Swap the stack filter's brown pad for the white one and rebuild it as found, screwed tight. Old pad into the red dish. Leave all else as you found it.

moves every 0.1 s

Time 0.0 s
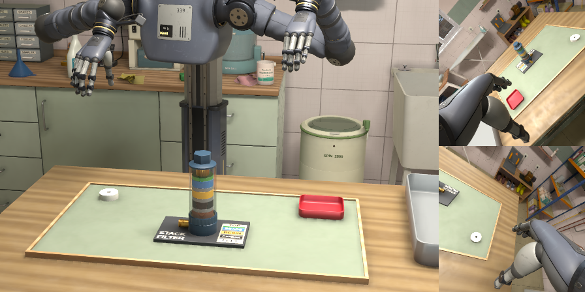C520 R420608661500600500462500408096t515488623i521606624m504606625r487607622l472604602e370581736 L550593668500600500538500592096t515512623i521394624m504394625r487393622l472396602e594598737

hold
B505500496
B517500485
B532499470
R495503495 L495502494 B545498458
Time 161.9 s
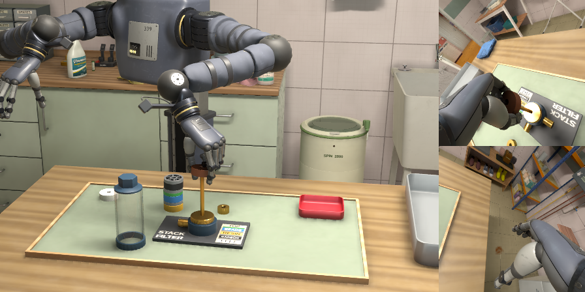C520 R373620645500600500442500419096t515488623i521606624m504606625r487607622l472604602e342592729 L491641581502600498428502569019t515477624i515431625m506456573r490459566l479461560e535584649

Lt500497499m500500498r500500498
Ll500500498
Lr500500498
Ll500500499
Lm500500499
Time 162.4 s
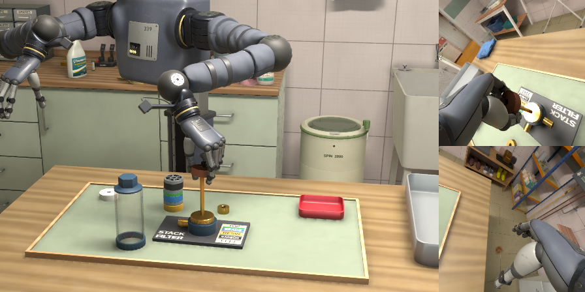C520 R373620645500600500442500419096t515488623i521606624m504606625r487607622l472604602e342592729 L491642581502600498428502569017t514476624i515433625m506456571r490459563l478461557e535584649

hold
Lt501498500
hold
hold
L500500500500501500500
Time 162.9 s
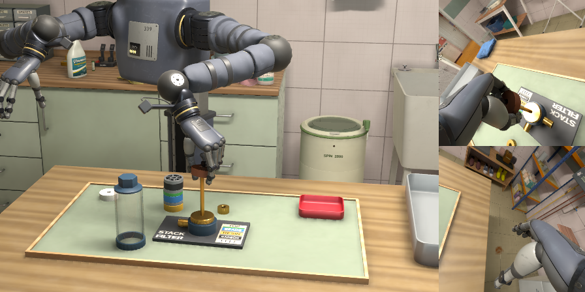C520 R373620645500600500442500419096t515488623i521606624m504606625r487607622l472604602e342592729 L491642581502600498428502569017t515476624i515433625m506456570r490459563l478461557e535584649

hold
hold
hold
hold
L500501500
hold
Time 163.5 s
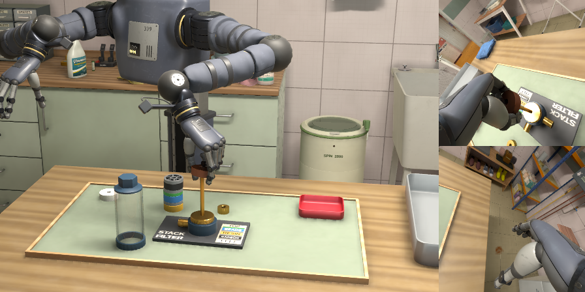C520 R373620645500600500442500419096t515488623i521606624m504606625r487607622l472604602e342592729 L491642581502600498428502570017t515476624i515433625m506456570r490459563l478461557e535584649

hold
L500499500
L500498500
L500496500
L500495500
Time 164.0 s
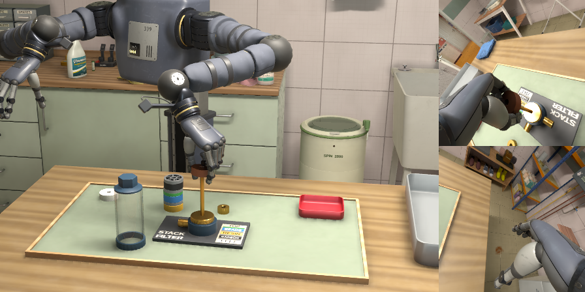C520 R373620645500600500442500419096t515488623i521606624m504606625r487607622l472604602e342592729 L491641581502600499428502570018t515477624i515432625m506456570r490459563l478461557e535584649

L500495500
L500495500
L500494500
L500494500
hold
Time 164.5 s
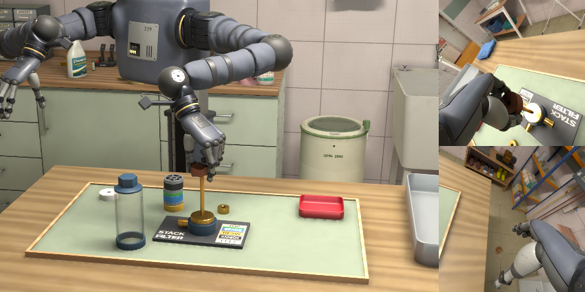C520 R373620645500600500442500419096t515488623i521606624m504606625r487607622l472604602e342592729 L491639581502600499428502570022t514480625i515430625m506456570r490459563l478461557e536583649

hold
hold
hold
L500500501
hold
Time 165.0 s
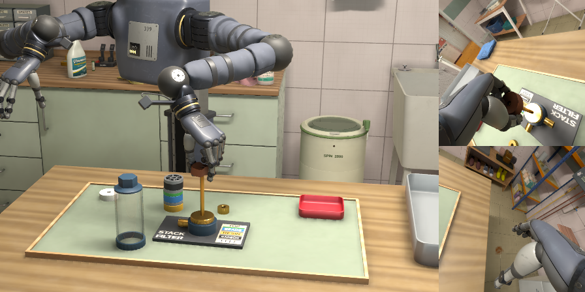C520 R373620645500600500442500419096t515488623i521606624m504606625r487607622l472604602e342592729 L491640581502600498428502570022t515480625i515430625m506456570r490459563l478461557e536583649

hold
Lt499494499
Li501505500
L500497500500502500500t499492499i501507499r500500499l501499499
L500496500500504500500t500492499m500500499r500499498l501499498
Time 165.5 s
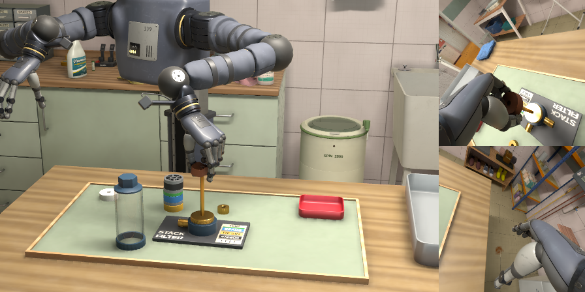C520 R373620645500600500442500419096t515488623i521606624m504606625r487607622l472604602e342592729 L491639581502600499430502571022t514479625i515430626m506456570r490459562l479460556e536583649

L500496501500507500500m500500498
L500497501500511500500r500499498
L500497501500516500500l500500499
L500496501500518501500m500500499
L500496501500519501500
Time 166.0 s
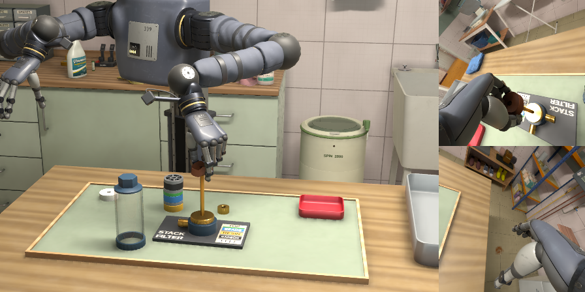C520 R373620645500600500442500418096t515488623i521606624m504606625r487607622l472604602e342592729 L491639581501600499450502587022t514480625i515429626m506456568r490458560l479460554e541583653

L500496500499520500500
L500497500499520500500
L500497501500519500500
L500497501500519500500
L500497500500519500500
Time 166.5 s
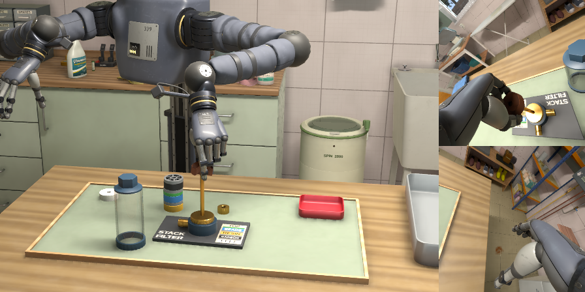C520 R373620645500600500442500419096t515488623i521606624m504606625r487607622l472604602e342592729 L491638581501600498484502599023t514480625i515429626m506456567r490458560l479460554e548582658

L500498500500518501500
L500498501500516501500
L500498501500512500500
L500498500500508500500
L500499500500504500500
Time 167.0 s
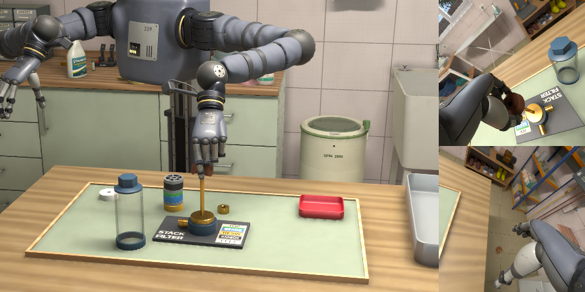C520 R373620645500600500442500419096t515488623i521606624m504606625r487607622l472604602e342592729 L491637581500600498507502600022t515480625i515430625m506456567r490458560l479460554e552582662

hold
hold
L500499500500513500500
L500499500500527500500t500492499i501506499
L501499501500534500500i501505499m500500501
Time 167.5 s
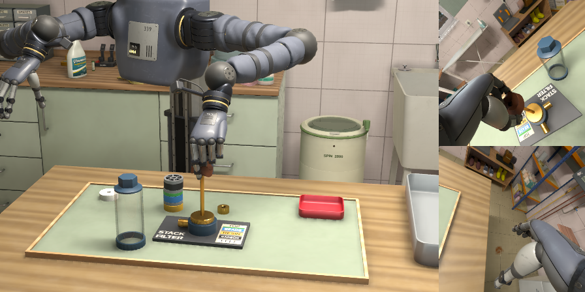C520 R373620645500600500442500419096t515488623i521606624m504606625r487607622l472604602e342592729 L491637581500600498532502595022t515479625i515430625m506456567r490458560l479460554e553582663

L501499501500536501500t500493499r499500501l500500501
L500499500500537501500t499494499
L500499499500538500500m500500501
L500499500500538500500
L500499500500538501500
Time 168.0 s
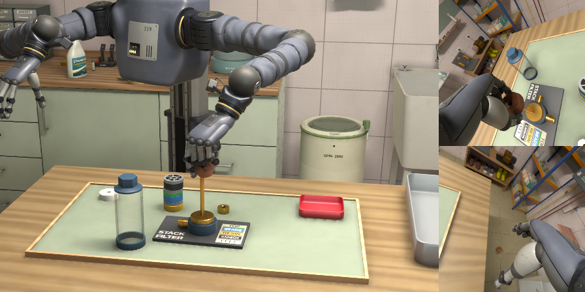C520 R373620645500600500442500419096t515488623i521606624m504606625r487607622l472604602e342592729 L491637581499600499584502553021t515479625i515430625m506456569r490458561l478460555e552582662

L500499500500543501500r500501501e477502478
L500499500500547500500
L499499500500549500500
L499500500501550500500
L499499500501547500500
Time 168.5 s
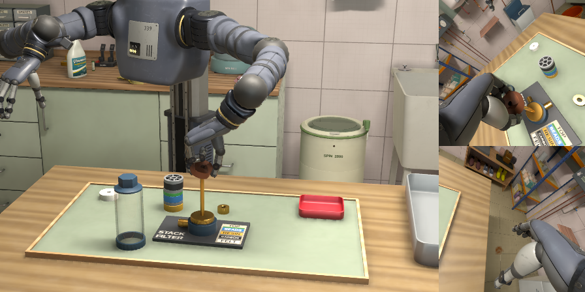C520 R373620645500600500442500419096t515488623i521606624m504606625r487607622l472604602e342592729 L491637581498600500596502471020t515478625i515430625m506456569r490459562l478460555e533585648

L499499501501539500500
L499499502501528499500
L499499502501515499500
hold
hold
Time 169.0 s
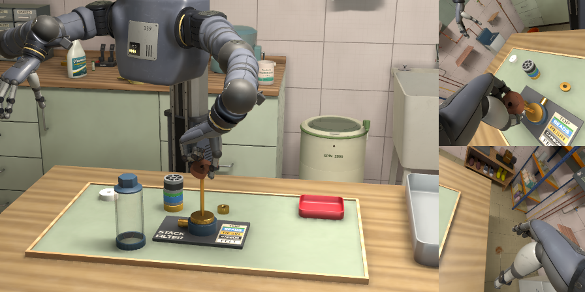C520 R373620645500600500442500418096t515488623i521606624m504606625r487607622l472604602e342592729 L491637581498600501581502441020t514478625i515431625m506456569r490459562l478460555e511585640

hold
hold
L499497501
L500496501
L500496501
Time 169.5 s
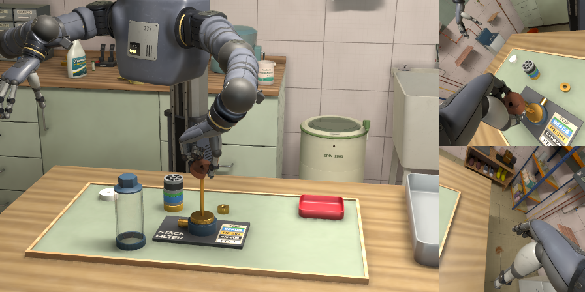C520 R373620645500600500442500419096t515488623i521606624m504606625r487607622l472604602e342592729 L491637581498600501581502441020t514478624i516431625m506456569r490459562l478460555e511585640

L500496501
L500496501
L500495501
Lt502495499m500500501l501500501
hold
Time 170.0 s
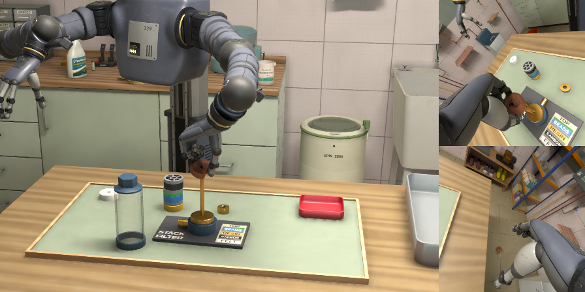C520 R373620645500600500442500419096t515488623i521606624m504606625r487607622l472604602e342592729 L491636581498600502581502441020t514478624i516431625m506456569r490459562l479460556e512584640

hold
L500500501t502493499i500506499r500500499
L500501501i500507499m500500499r500499498l500500499
L500502501m500500498l500500498
L500503501500498500500t501493499r500499498
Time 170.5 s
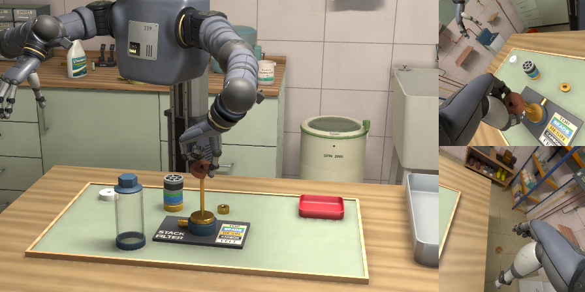C520 R373620645500600500442500419096t515488623i521606624m504606625r487607622l472604602e342591729 L491637581498600501581502441019t515478624i515431625m506456568r490459560l478460555e511585640

L500503500500489500500m500500498e527499508
L500501500499477500500t501494499i501504499m500500499
L501501501500465500500t500494499
L501499501500456501500t500493499i500505499
L500500501500451501500t500493499i500505499
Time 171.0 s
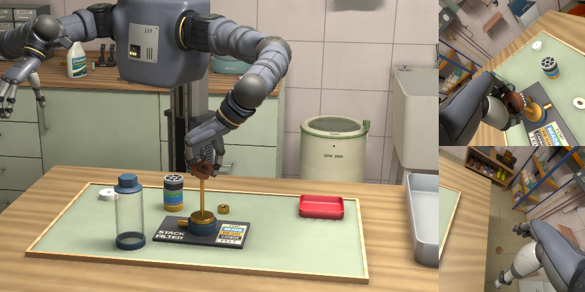C520 R373620645500600500442500418096t515488623i521606624m504606625r487607622l472604602e342592729 L491638581499600501600502494019t515477624i515432625m506456567r490458560l478460554e535584649

L499499501499450500500
L499499500499452500500t501493499e536492530
L499500500499457501500t501494499i500504499
L499501500500460501500t501495499i500503500
L499501500500462501500m500500501
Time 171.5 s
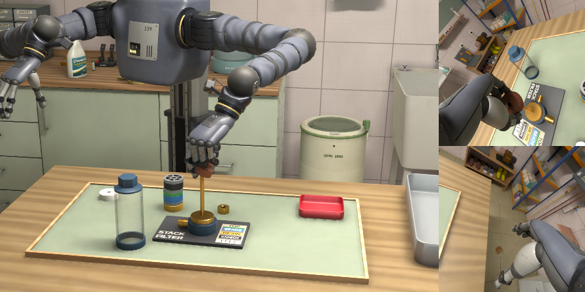C520 R373620645500600500442500419096t515488623i521606624m504606625r487607622l472604602e342592729 L491638581499600499573501569019t515477624i515432625m506456567r490458560l478460554e552581662

L499499500500462500500r500500501
L499499500500462500500
L499500499500461500500
L500500499499459500500
L500499499499456500500
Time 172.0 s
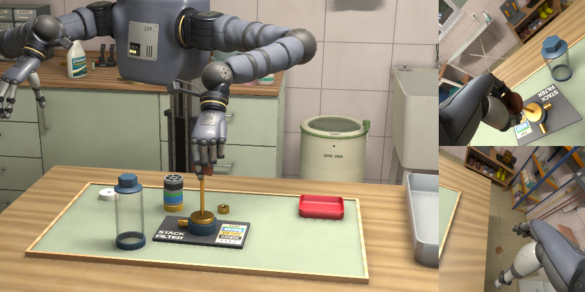C520 R373620645500600500442500419096t515488623i521606624m504606625r487607622l472604602e342592729 L491638581500600498509502600020t515478624i515431625m506456568r490458560l478460554e553582663

L500500499500451500500
L500500499500448500500e471502474
L500500499500456499500t501493499i501506499
L500500499500467499500r500500499
L501500500501482499500m500500499
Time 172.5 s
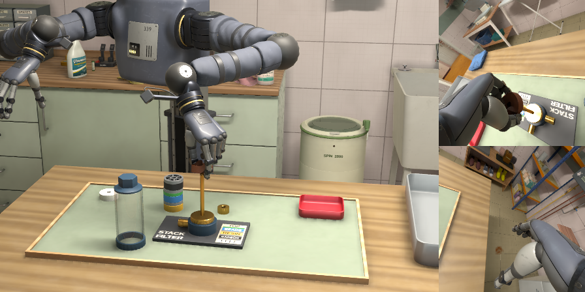C520 R373620645500600500442500419096t515488623i521606624m504606625r487607622l472604602e342592729 L490638581501600497440503580019t514478624i515431625m506456568r490458560l478460554e540583652

L501500500501493500500
Li500505499
Lt502494499i500504499
Lm500500501
L500499500r500500501
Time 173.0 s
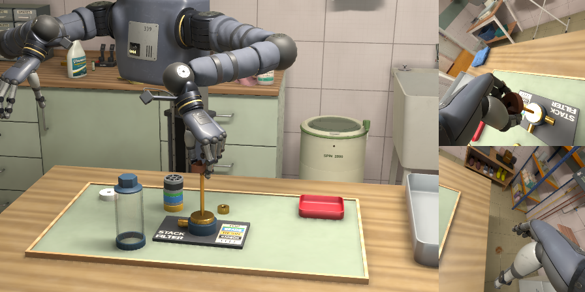C520 R373620645500600500442500419096t515488623i521606624m504606625r487607622l472604602e342592729 L491638581501600498437502578019t515478624i515432625m506456567r490458560l478460554e539583651

L500497500t501494500
L500495500
L500495500
L500495500
L500495500
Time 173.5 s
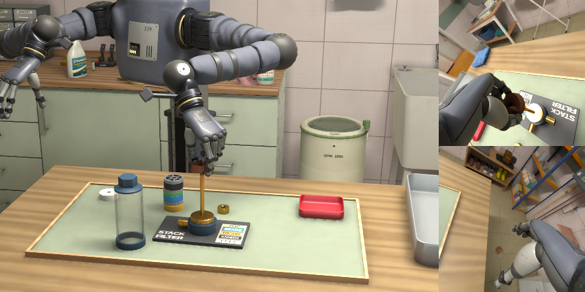C520 R373620645500600500442500419096t515488623i521606624m504606625r487607622l472604602e342592729 L491636581501600499437502578020t514479625i515432625m506456567r490459560l478460554e539583651

hold
L500497500i500503500m500500501l500500501
hold
hold
L500498500500498500500
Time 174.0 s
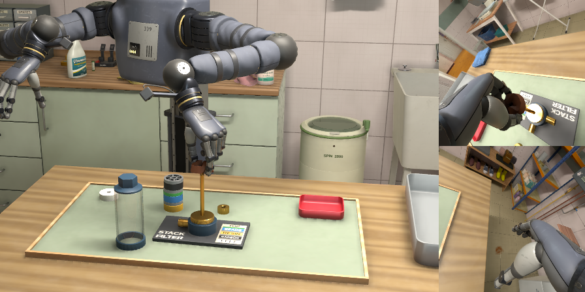C520 R373620645500600500442500419096t515488623i521606624m504606625r487607622l472604602e342592729 L491636581501600498437502578020t515479625i515431626m506456568r490458561l478460555e539583651

L500498500500495500500i500504499
L500498500500491500500
L500498500500487500500e488497492
L500497500500484499500t502493499
L500497500500482499500
